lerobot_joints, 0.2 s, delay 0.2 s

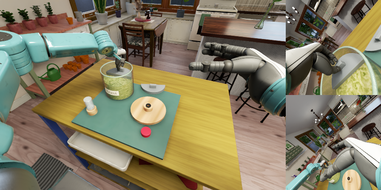R joints 55 26 -41 140 -152 69 -52, 400 27 407, 14 99 -7, 99 -15 -3, 96, tips 15 -12 123, 21 106 124, 4 106 125. L joints 103 55 -111 80 -122 47 -136, 627 418 175, 15 20 -97, -98 -6 -17, 17, tips 16 -27 125, 21 -59 126, 5 -59 126. Torso joints 449. Camera 104 35 531, 67 31 -67, 42 -91 0
{"right_j1.pos": 55.1, "right_j2.pos": 25.6, "right_j3.pos": -40.7, "right_j4.pos": 140.0, "right_j5.pos": -151.9, "right_j6.pos": 68.5, "right_j7.pos": -52.3, "right_grip.pos": 100, "right_thumb_x.pos": 15.0, "right_thumb_y.pos": -12.0, "right_thumb_z.pos": 123.1, "right_index_x.pos": 21.2, "right_index_y.pos": 105.6, "right_index_z.pos": 124.3, "right_middle_x.pos": 4.0, "right_middle_y.pos": 106.3, "right_middle_z.pos": 125.3, "left_j1.pos": 103.3, "left_j2.pos": 54.6, "left_j3.pos": -110.7, "left_j4.pos": 80.2, "left_j5.pos": -121.8, "left_j6.pos": 46.5, "left_j7.pos": -136.3, "left_grip.pos": 17, "left_thumb_x.pos": 15.8, "left_thumb_y.pos": -27.0, "left_thumb_z.pos": 124.7, "left_index_x.pos": 21.2, "left_index_y.pos": -59.0, "left_index_z.pos": 125.7, "left_middle_x.pos": 4.5, "left_middle_y.pos": -58.5, "left_middle_z.pos": 126.1, "t1.pos": 448.7}

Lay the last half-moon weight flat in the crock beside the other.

{"right_j1.pos": 54.8, "right_j2.pos": 25.8, "right_j3.pos": -40.7, "right_j4.pos": 140.0, "right_j5.pos": -152.0, "right_j6.pos": 68.2, "right_j7.pos": -52.4, "right_grip.pos": 100, "right_thumb_x.pos": 15.0, "right_thumb_y.pos": -12.0, "right_thumb_z.pos": 123.1, "right_index_x.pos": 21.2, "right_index_y.pos": 105.6, "right_index_z.pos": 124.3, "right_middle_x.pos": 4.0, "right_middle_y.pos": 106.3, "right_middle_z.pos": 125.3, "left_j1.pos": 106.6, "left_j2.pos": 52.7, "left_j3.pos": -110.5, "left_j4.pos": 79.0, "left_j5.pos": -117.1, "left_j6.pos": 49.6, "left_j7.pos": -138.3, "left_grip.pos": 39, "left_thumb_x.pos": 15.5, "left_thumb_y.pos": -20.8, "left_thumb_z.pos": 124.8, "left_index_x.pos": 21.2, "left_index_y.pos": -73.0, "left_index_z.pos": 125.7, "left_middle_x.pos": 4.5, "left_middle_y.pos": -72.5, "left_middle_z.pos": 126.0, "t1.pos": 449.8}
